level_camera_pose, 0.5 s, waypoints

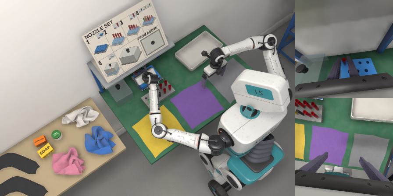R 244 1589 934, 0 100 0, 81 0 58, 128. L -225 1671 1068, -45 64 62, 81 0 58, 25. Base. Camera 1763, -8 88 46, 100 9 0
R561897484500600500581500558128 L444918517455564562581500558025 B500500500

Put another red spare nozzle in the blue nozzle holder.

L452916503
